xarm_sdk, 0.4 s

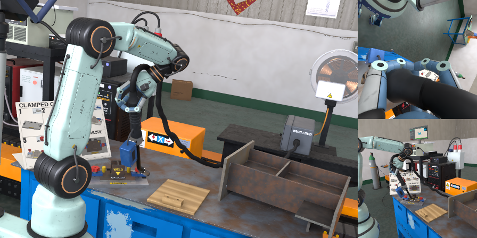R 297 13 1307, -35 60 -72, 19 80 57, 2, tips 0 -15 131, 5 -4 133, -5 -3 134. Base. Camera -810 -604 1624, 91 32 -26, 36 -92 13
arm.set_servo_cartesian([297.2, 12.6, 1306.8, 141.4, -23.4, -176.0])
arm.set_gripper_position(14)
arm.move_thumb(0.0, -15.1, 130.9)
arm.move_index(5.1, -4.4, 133.1)
arm.move_middle(-4.6, -3.3, 133.6)
base.move(0.0, 0.0, 0.0)

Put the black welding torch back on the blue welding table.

arm.set_servo_cartesian([354.3, -27.7, 1323.3, 147.9, -19.0, -183.7])
arm.set_gripper_position(84)
arm.move_thumb(0.0, -3.7, 122.8)
arm.move_index(-17.9, -10.9, 112.2)
arm.move_middle(18.3, -10.7, 112.7)
